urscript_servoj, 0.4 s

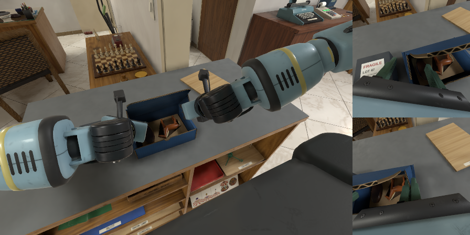R joints -42 131 46 131 -146 61 102, 511 -238 983, 73 -1 -69, 2 -100 3, 3. L joints 106 16 -98 111 -149 78 72, 525 -36 981, 74 -21 -64, -44 -87 -22, 74. Torso joints 452. Base. Head -24 47. Camera 159 -33 1367, 62 -28 -73, -41 -91 0
servoj([-0.7380, 2.2822, 0.7947, 2.2945, -2.5426, 1.0728, 1.7720]) # right
rq_move(249) # right
servoj([1.8454, 0.2753, -1.7059, 1.9404, -2.5941, 1.3647, 1.2552]) # left
rq_move(83) # left
set_torso([0.452])
set_base([0.000, 0.000, 0.0000])
set_head([-0.4199, 0.8201])

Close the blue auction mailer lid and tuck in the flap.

servoj([-0.7342, 2.2827, 0.7948, 2.2934, -2.5378, 1.0708, 1.7666]) # right
rq_move(245) # right
servoj([1.9142, 0.3453, -1.7801, 1.9541, -2.5828, 1.1387, 1.0010]) # left
set_torso([0.451])
set_base([0.000, 0.000, -0.0001])
